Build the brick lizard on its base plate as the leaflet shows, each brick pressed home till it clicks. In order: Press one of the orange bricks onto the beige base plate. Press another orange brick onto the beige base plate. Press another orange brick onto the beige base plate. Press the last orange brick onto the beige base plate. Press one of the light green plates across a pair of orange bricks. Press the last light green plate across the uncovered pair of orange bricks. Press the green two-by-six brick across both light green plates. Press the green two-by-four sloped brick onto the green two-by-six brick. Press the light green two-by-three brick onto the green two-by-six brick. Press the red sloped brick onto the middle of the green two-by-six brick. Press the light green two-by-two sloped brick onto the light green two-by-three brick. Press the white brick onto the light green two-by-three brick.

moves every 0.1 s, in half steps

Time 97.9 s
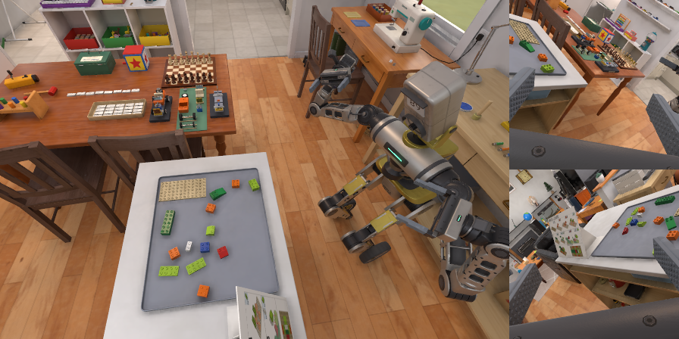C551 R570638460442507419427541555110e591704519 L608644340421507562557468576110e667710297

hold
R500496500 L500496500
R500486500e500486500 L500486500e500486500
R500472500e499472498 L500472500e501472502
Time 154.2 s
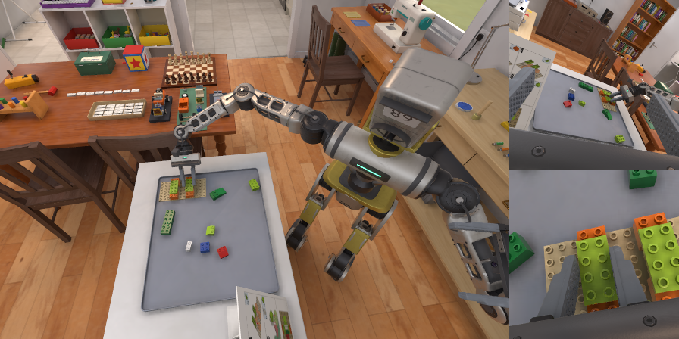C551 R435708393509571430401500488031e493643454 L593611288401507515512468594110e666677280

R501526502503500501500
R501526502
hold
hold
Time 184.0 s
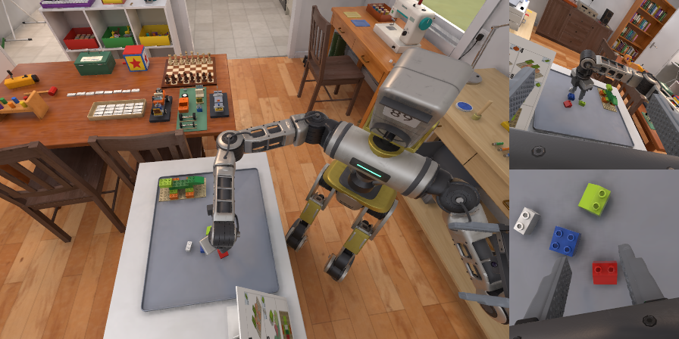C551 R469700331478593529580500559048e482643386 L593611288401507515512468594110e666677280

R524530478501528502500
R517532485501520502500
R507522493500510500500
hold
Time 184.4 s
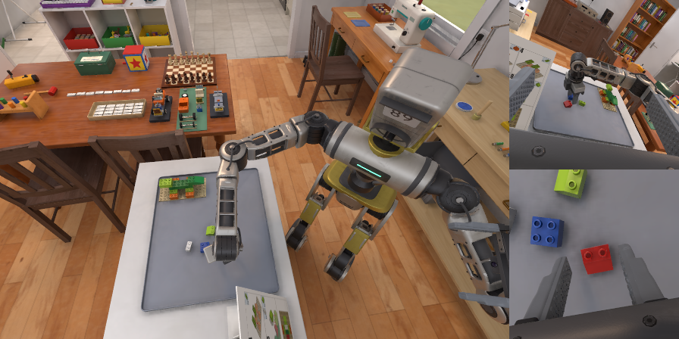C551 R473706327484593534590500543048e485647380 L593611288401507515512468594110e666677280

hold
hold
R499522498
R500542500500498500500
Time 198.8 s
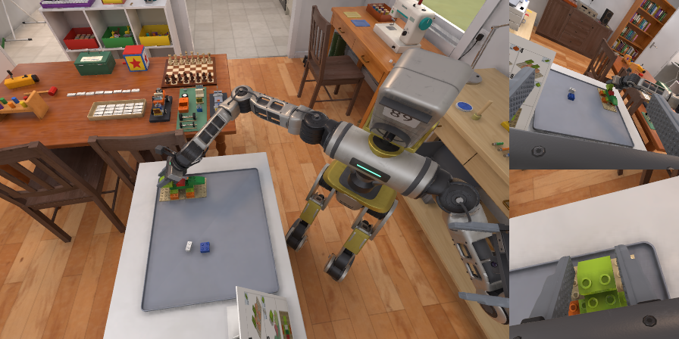C551 R408698391430571492488500599041e491643450 L593611288401507515512468594110e666677280

R500474500
R501452497
R511440479500502500500
R524440459500504500507
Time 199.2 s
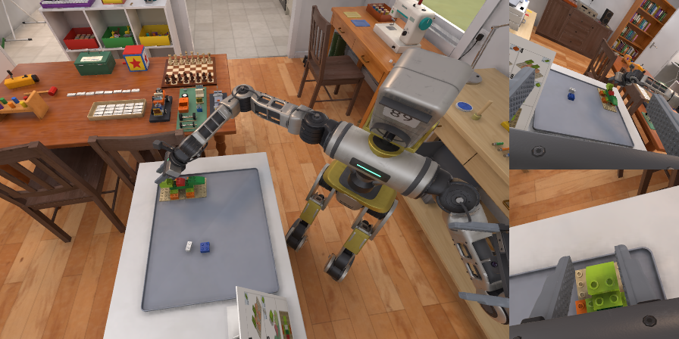C551 R409689390430571492489500599041e491642451 L593611288401507515512469594110e666677280

R538462435500508500500
R547484420500510500500e473492451 Le500498500
R554500411500512500500e467490438
R554502411501512502500e469490430
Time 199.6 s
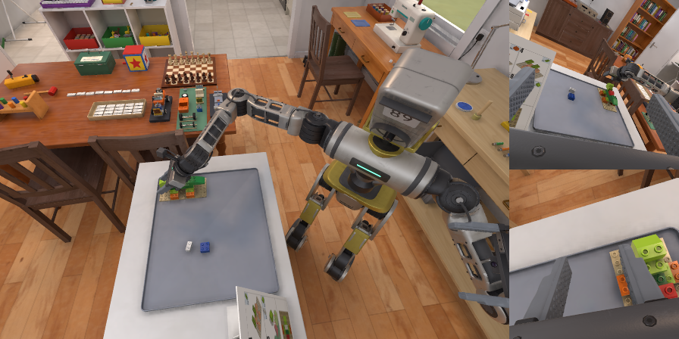C551 R417684376429571496494500600048e486641442 L593611288401507515512468594110e666677280

R554512411502512499500
R552514412500510500500
R554520411500510500500
R553524414499510498500
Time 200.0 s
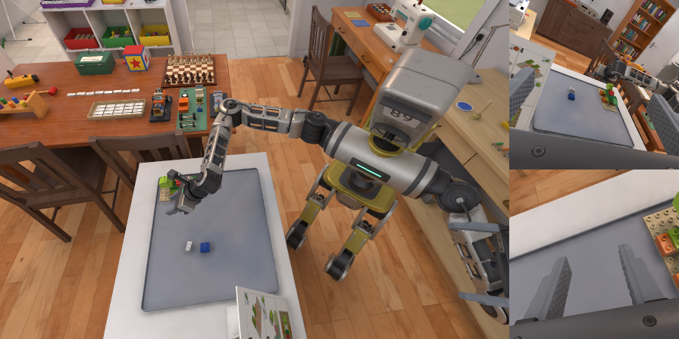C551 R428686357429570502503500600048e480640424 L593611288401507515512468594110e666677280

R551532415499510498500
R549542419500510500500e496510404
R544554426500510500500e503516409
R538564439500508500500e508522420
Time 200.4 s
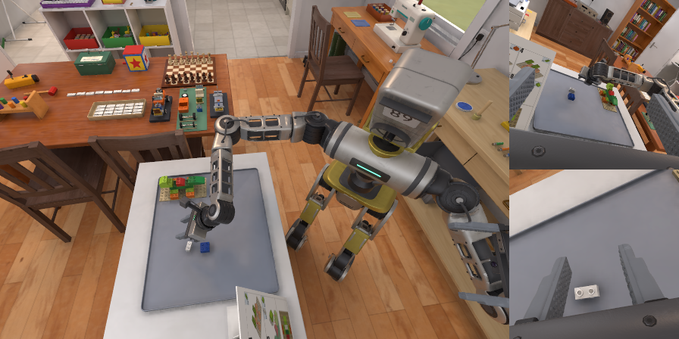C551 R440695337430571508512500599048e479643403 L593611288401507515512468594110e666677280

R525564461e508528448
R512554481500502500500
R503532493
hold
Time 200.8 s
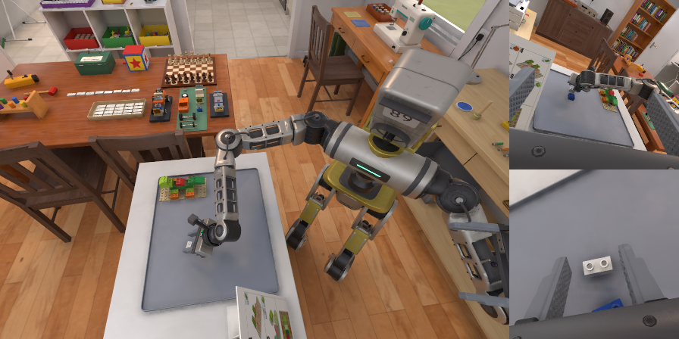C551 R443706331430571510514500599048e480648395 L593611288401507515512468594110e666677280

hold
hold
hold
R500522500
R498544501499498498500
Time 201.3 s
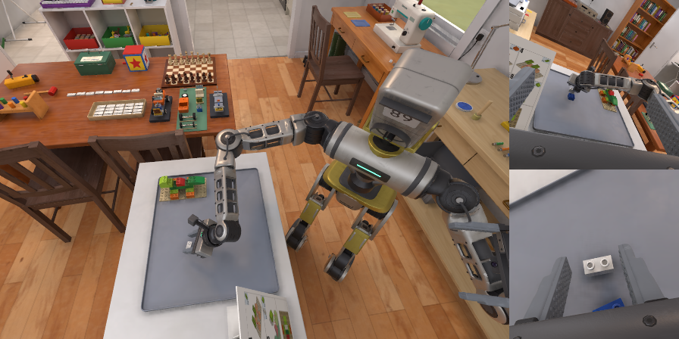C551 R443708331430571510514500599048e480649395 L593611288401507515512468594110e666677280

R498544501
R498528501
R502514499
hold
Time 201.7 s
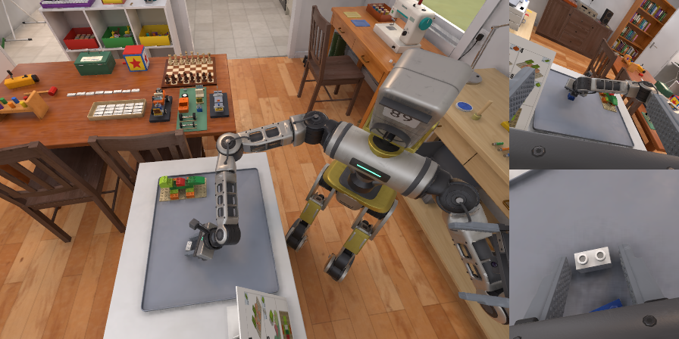C551 R443715331430571509513500599048e481652394 L593611288401507515512468594110e666677280

R500500500
R500500500500500500460
R500500500500500500460
R500500500500500500463
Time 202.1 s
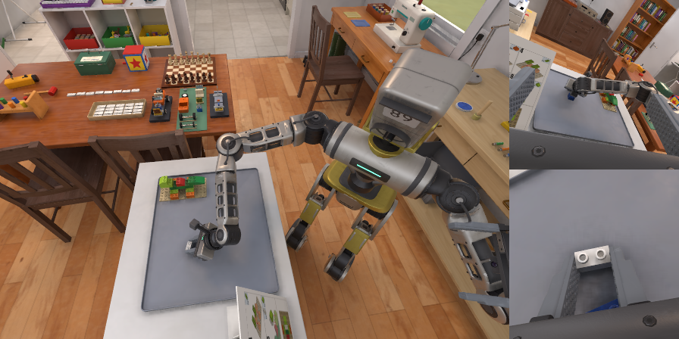C551 R443715331430571509513500599031e481652394 L593611288401507515512468594110e666677280

hold
R500494500
R498474504
R495448510500498500500
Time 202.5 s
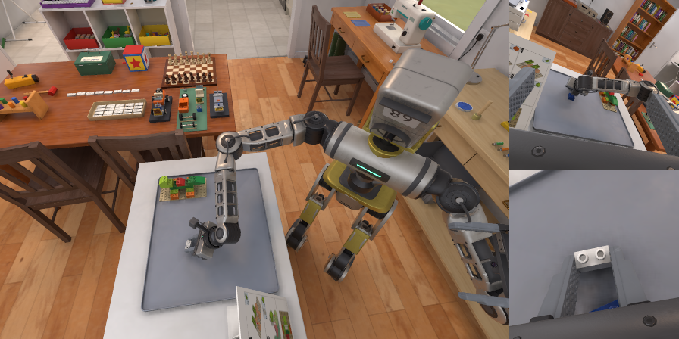C551 R443713331430571509513500599031e481651395 L593611288401507515512468594110e666677280

R487428529500496500500
R481418549500494500500
R472424569500494500500
R466436579500492500500e497468595
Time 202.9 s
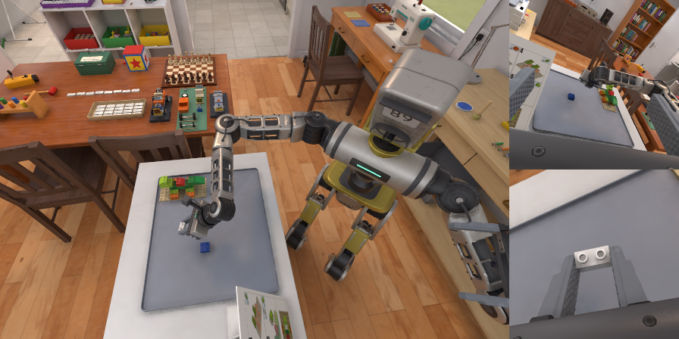C551 R438695344430571505508501600031e479644409 L593611288401507515512468594110e666677280

R462452587501490502500e508476601
R460462592501490502500
R460472595500488500500
R459478598500488500500
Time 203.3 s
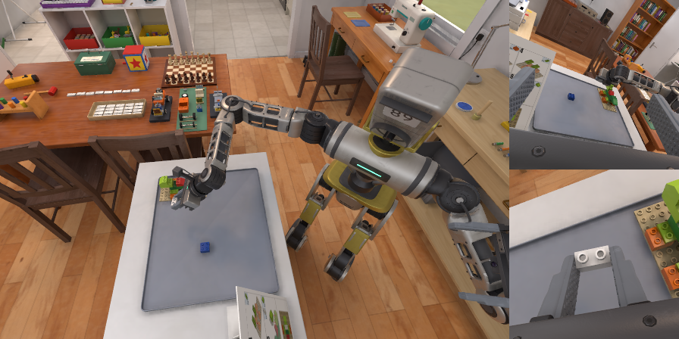C551 R430687364429571499499500600031e482641431 L593611288401507515512468594110e666677280

R459484598500490500500
R459490598500490500500
R457498599500488500500
R460508595500488500500
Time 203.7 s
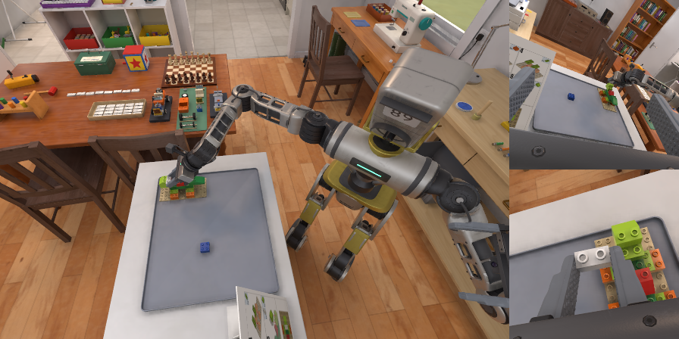C551 R421686385430571493491500600031e491642451 L593611288401507515512468594110e666677280

R472526569501492502500
R485544537501496502500
R493546516
R499534505
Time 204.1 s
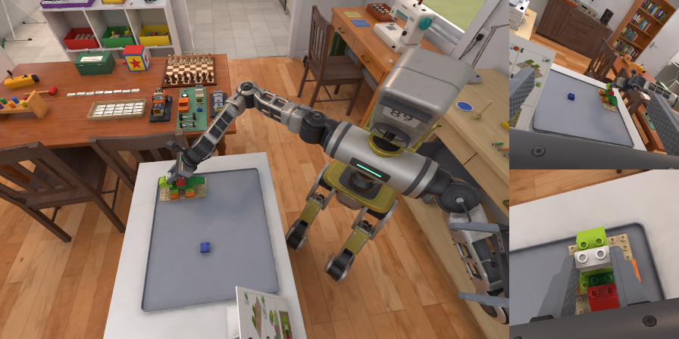C551 R418693393429570492488500599031e496642457 L593611288401507515512468594110e666677280

R502518499
hold
R500500500
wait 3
R497502499
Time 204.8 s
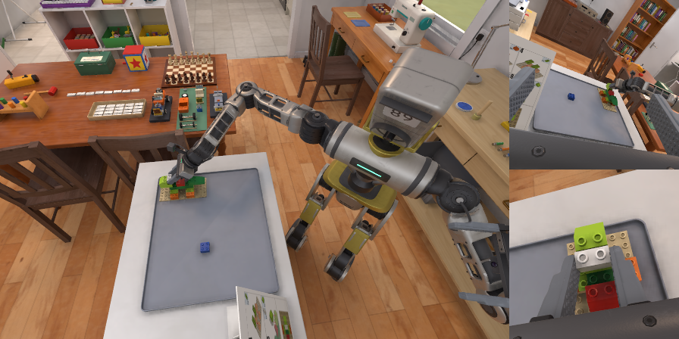C551 R418695393429570492488500599031e495642457 L593611288401507515512468594110e666677280

R495504499
R495504499
hold
hold
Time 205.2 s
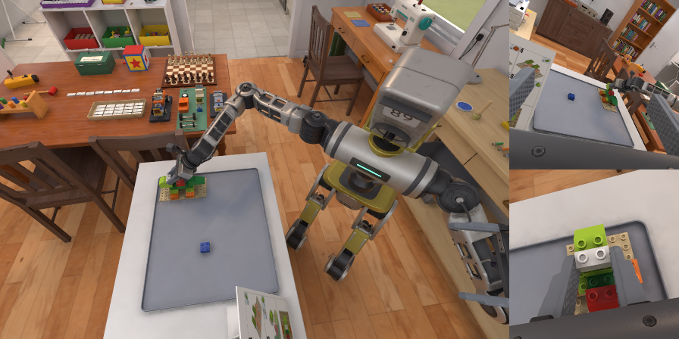C551 R417696392430570492488500599031e495642456 L593611288401507515512468594110e666677280

R500504500
R500510500
R500516500501498497500
R500518500
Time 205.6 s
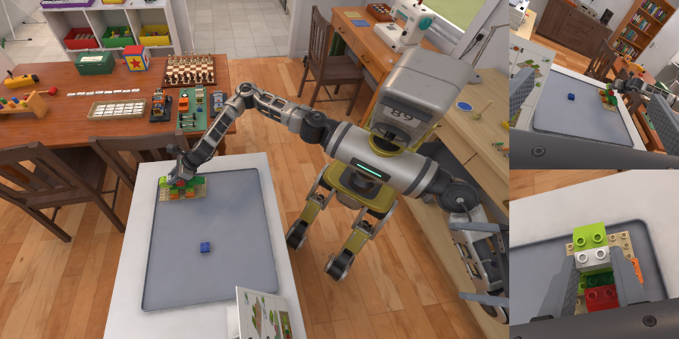C551 R417697392430571491487500599031e495642456 L593611288401507515512468594110e666677280

R500516500
hold
hold
R500510500501500497504
R500506500501500497510
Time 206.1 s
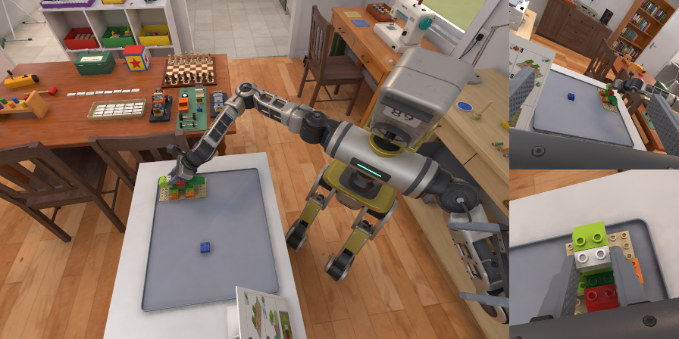C551 R417697392429570491487500599031e495642456 L593611288401507515512468594110e666677280

R500504500
R500494500
R500484500
R501470502
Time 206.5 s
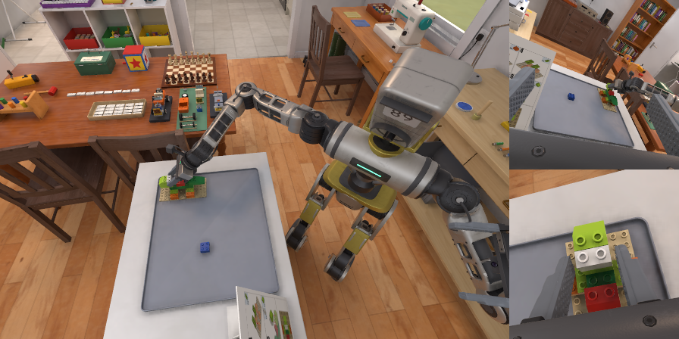C551 R417697392430571491487500599041e495642456 L593611288401507515512468594110e666677280

R508452502
R518438503500500500539e516504514
R533430504e520506521
R547428504501500502540e523506523
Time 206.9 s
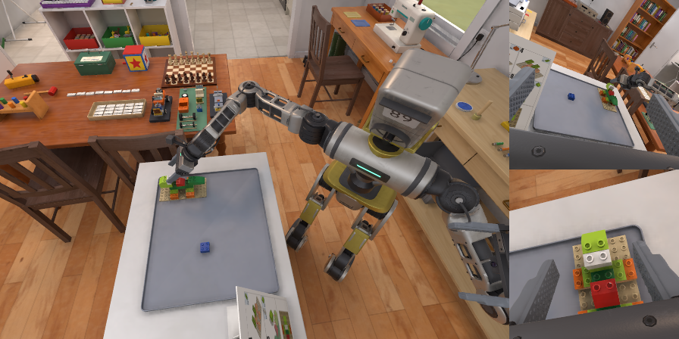C551 R420686393430571491487500599073e498643459 L593611288401507515512468594110e666677280

R555436506501500502530e523508523
R556450508500500500500e521506522
R546466507
R533480504
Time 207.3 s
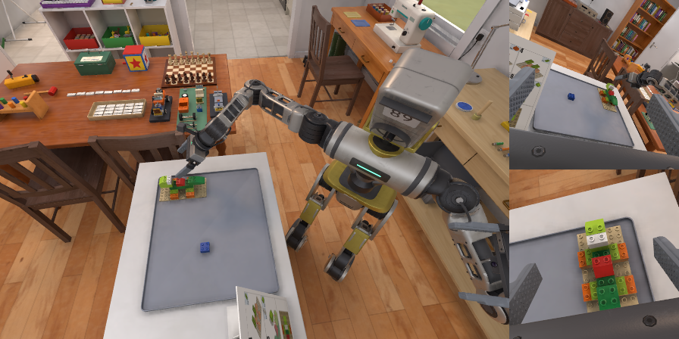C551 R432674394430571491487500599110e502644464 L593611288401507515512468594110e666677280

R515490502
hold
R500500500
hold
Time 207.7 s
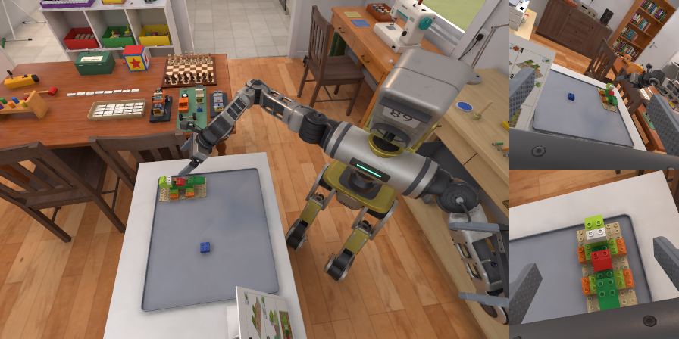C551 R435672395430571491487500599110e503644464 L593611288401507515512468594110e666677280

hold
hold
hold
hold
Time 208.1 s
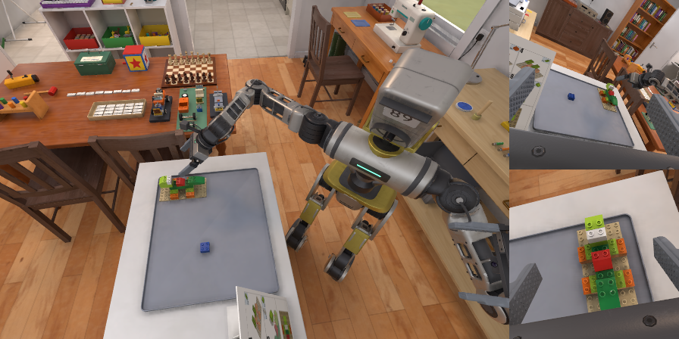C551 R435672395430571491487500599110e503644464 L593611288401507515512468594110e666677280

hold
hold
hold
hold
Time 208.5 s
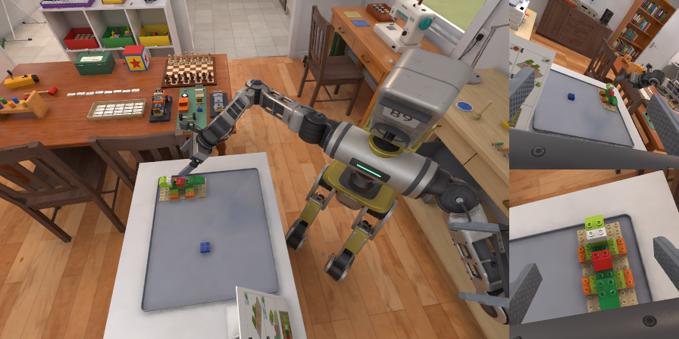C551 R435672395430571491487500599110e503644464 L593611288401507515512468594110e666677280

done
